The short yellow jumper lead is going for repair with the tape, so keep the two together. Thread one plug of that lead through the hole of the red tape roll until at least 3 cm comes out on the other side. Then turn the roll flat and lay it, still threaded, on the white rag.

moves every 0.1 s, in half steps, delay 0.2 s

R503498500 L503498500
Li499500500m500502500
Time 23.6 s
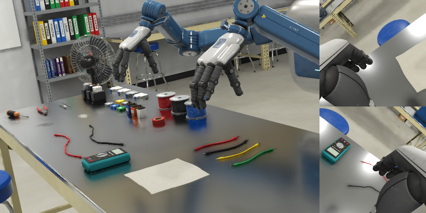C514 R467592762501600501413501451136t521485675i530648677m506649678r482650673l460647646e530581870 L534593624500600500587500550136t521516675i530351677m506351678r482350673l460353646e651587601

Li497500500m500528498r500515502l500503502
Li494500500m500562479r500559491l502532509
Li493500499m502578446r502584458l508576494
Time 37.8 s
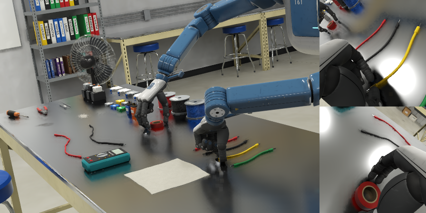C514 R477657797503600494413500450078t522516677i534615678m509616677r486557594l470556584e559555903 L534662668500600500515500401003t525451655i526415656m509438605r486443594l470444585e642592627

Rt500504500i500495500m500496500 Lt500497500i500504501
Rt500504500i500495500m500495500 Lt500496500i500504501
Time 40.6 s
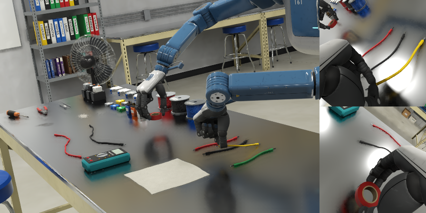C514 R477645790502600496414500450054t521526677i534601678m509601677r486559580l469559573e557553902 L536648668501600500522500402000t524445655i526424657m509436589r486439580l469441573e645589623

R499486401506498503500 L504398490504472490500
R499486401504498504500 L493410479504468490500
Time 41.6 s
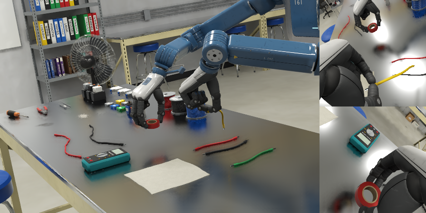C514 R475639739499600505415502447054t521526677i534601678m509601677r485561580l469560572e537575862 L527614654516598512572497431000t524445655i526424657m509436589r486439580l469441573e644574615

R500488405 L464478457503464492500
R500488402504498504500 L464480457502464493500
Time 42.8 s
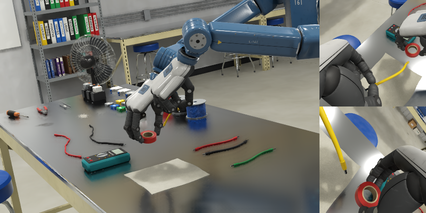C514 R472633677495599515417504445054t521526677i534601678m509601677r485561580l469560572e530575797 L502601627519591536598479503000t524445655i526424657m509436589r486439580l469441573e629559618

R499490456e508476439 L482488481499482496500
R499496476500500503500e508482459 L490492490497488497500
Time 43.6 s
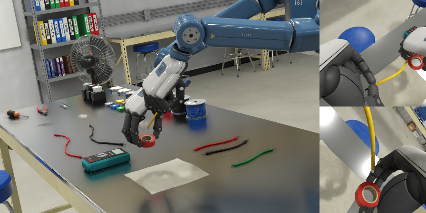C514 R472632664492598516417503444054t521526677i534601678m509601677r485561580l469560572e531566781 L496598621516590540594474520000t524445655i526424657m509436589r486439580l469441573e623553620

hold
Lt502493497i502508496r499499499
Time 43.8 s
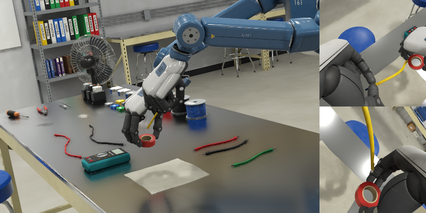C514 R472632664493598516417503444054t521526677i534601678m509601677r485561580l469560572e531566781 L496598621516590540594474520000t524445655i526424657m509436589r486439580l469441573e623553620

R500498506 L501496507
R501498507
hold
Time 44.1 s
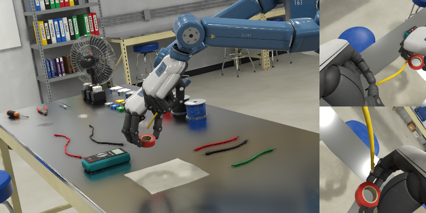C514 R472632664493598516417503444054t521526677i534601678m509601677r485561580l469560572e531566781 L496598621516590540594474520000t524445655i527424657m509436589r486439579l469441573e623553620

hold
hold
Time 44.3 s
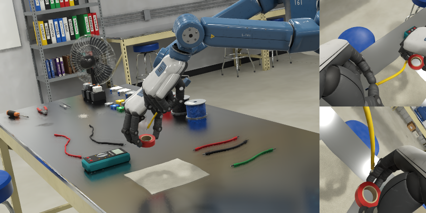C514 R471632664493599516417502444054t521526677i534601678m509601677r485561580l469560572e530566782 L496598621516590540594474520000t525445655i527424657m509436589r485439579l469441573e623553621

hold
hold
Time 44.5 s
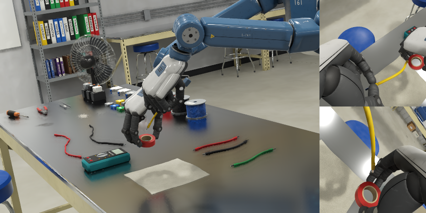C514 R471632664492599516417502444054t521526677i534601678m509601677r485561580l469560572e530566782 L496598621517590540594474520000t525445655i527424657m509436589r485439579l469441573e623553621

hold
L502508520
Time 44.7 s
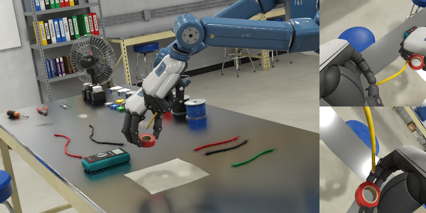C514 R471632664493599516417503444054t521526677i534601678m509601677r485561580l469560572e530566782 L496598621517590540594474520000t525445655i527424657m509436589r485439579l469441573e623553621

L502522534
L503530541
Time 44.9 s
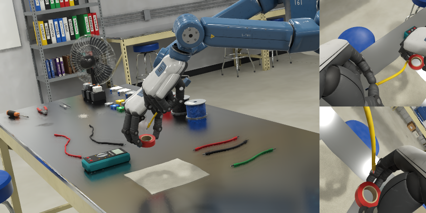C514 R471632664493598516417503444054t521526677i534601678m509601677r485561580l469560572e530566782 L496598621516590540594474520000t525445655i527424657m509436589r485439579l469441573e623553621

L501530538
L497528531e486508517
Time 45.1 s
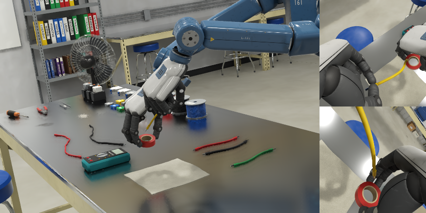C514 R472632664493598516417503444054t521526677i534601678m509601677r485561580l469560572e530566782 L496602625516590540594474520000t525445655i527424657m509436589r485439579l469441573e624555621

L494522523
L494520517
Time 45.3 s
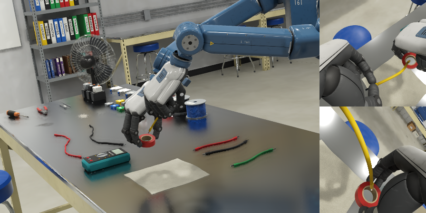C514 R471632664493599516417503444054t521526677i534601678m509601677r485561580l469560572e530566782 L495605629517590540594474520000t525445655i527424657m509436589r485439579l469441573e624558621

L493522515
L491522514
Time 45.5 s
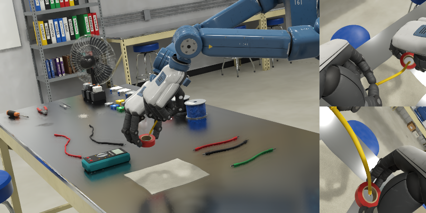C514 R471632664493599516417503444054t521526677i534601678m509601677r485561580l469560572e530566782 L494608631517590540594474520000t525445655i527424657m509436589r485439579l469441573e624558622

L490522515
L490522518
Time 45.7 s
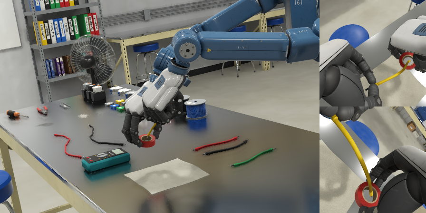C514 R471632664493598516417503444054t521526677i534601678m509601677r485561580l469560572e530566782 L493611632517590540594473520000t525445655i527424657m509436589r485439579l469441573e623559623

L487522518
L483526519
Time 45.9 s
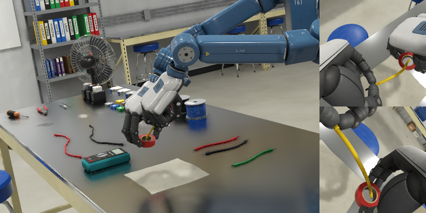C514 R471632664493598516417503444054t521526677i534601678m509601677r485561580l469560572e530566782 L492613634517590540594473520000t525445655i527424657m509436589r485439579l469441573e622560625

L480530522
L483530522
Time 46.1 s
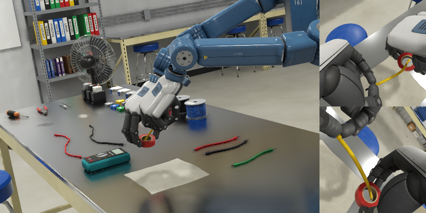C514 R471632664493598516417503444054t521526677i534601678m509601677r485561580l469560572e530566782 L490616635517590541594473520000t525445655i527424657m509436589r485439579l469441573e620561626

L484524518
Rt500513498m500494499 L493512513
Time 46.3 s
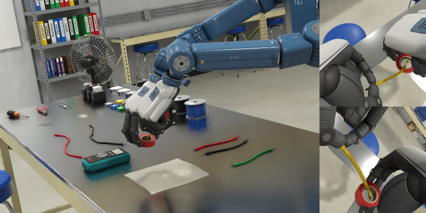C514 R471632664493599516417503444054t521526677i534601678m509601677r485561580l469560572e530566782 L488620637517590541594473520000t525445655i527424657m509436589r485439579l469441573e617562629

hold
hold
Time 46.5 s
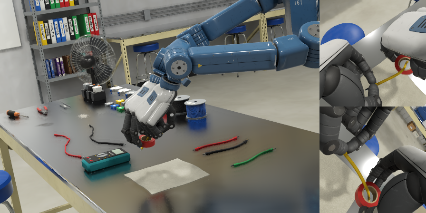C514 R471632664493599516417503444054t521526677i534601678m509601677r485561580l469560572e530566782 L486623639517590541594473520000t525445655i527424657m509436589r485439579l469441573e615563632

hold
hold
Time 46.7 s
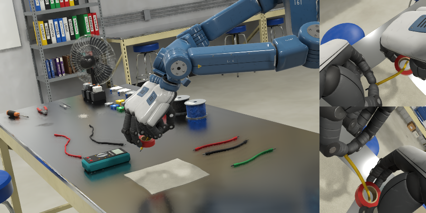C514 R471632664493599516417503444054t521526677i534601678m509601678r485561580l469560572e530566782 L486623639517590540594473520000t525445655i527424657m509436589r485439579l469441573e615563632

hold
R506502486496500499500e505492479 L496510496504500504500
R515506466489500497500e505488473 L492522486511500509500
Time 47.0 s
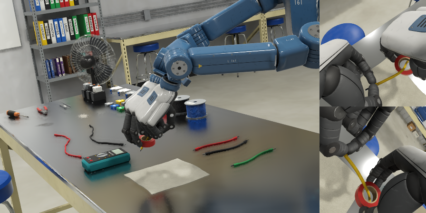C514 R471632664493599516417502444054t521526677i534601678m509601678r485561580l469560572e530566782 L486623639517590540594474520000t525445655i527424657m509436589r485439579l469441573e615563632

R521510449483498494500e512498466 L491536479515500510500
R524516441480498491500e522514462 L492544474517500512500
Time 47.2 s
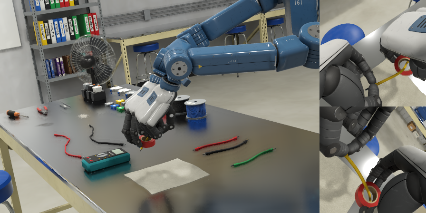C514 R472633663493599514417502444054t521526677i534601678m509601678r485561580l469560572e530565781 L485624639516590541595474520000t525445655i527424657m509436589r485439579l469441573e615564632

R528528448483500494500 L499552476514498512500
R526542464490500498500 L509556478508498509500
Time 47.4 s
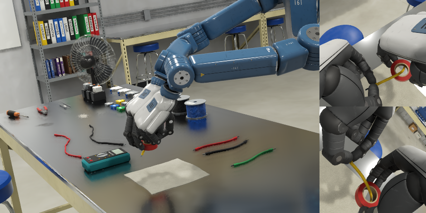C514 R474634657495600509417501444054t521526677i534601678m509601678r485561580l469560572e531565779 L483628637513588546596476518000t525445655i527424657m509436589r485439579l469441573e614565635

R525548476494500500500 L519554482
R522548485 L520548489
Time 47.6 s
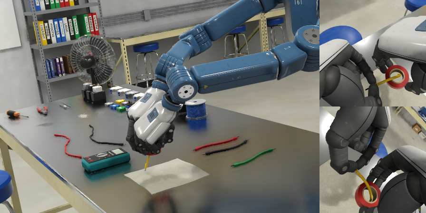C514 R477637651498600503418500443054t521526677i534601678m509601678r485561580l469560572e533567776 L482633634509585551596479517000t525445655i527424657m509436589r485439579l469441573e613567637

R516538490 L519538493
R511532495 L514530497
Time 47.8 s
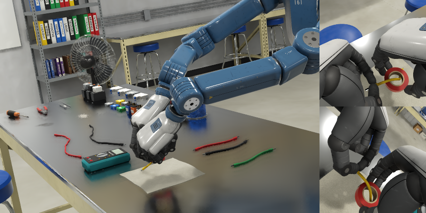C514 R479643648499600501418500443054t521526677i534601678m509601678r485561580l469560572e535569773 L484640631508584553597480516000t525445655i527424657m509436589r485439579l469441573e612569639

R507526499 L511524497
R507526499 L511524500
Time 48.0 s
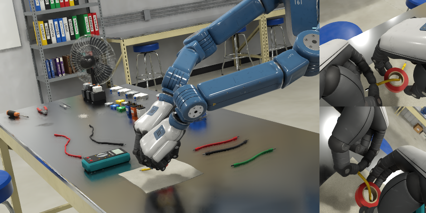C514 R481648646499600501418499443054t521526677i534601678m509601678r485561580l469560572e537571772 L485645630508584553597481517000t525445655i527424657m509436589r485439579l469441573e613571640

R507526499 L511522500
R507524499 L511520503
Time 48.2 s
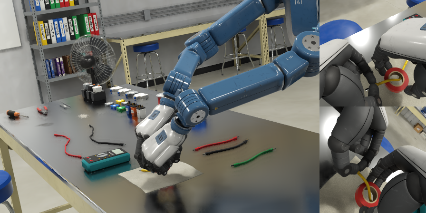C514 R481651645499600501418499443054t521526677i534601678m509601678r485561580l469560572e538573771 L486648629508585553597481517000t525445655i527424657m509436589r485439579l469441573e612571641

R506514500 L510510504
hold
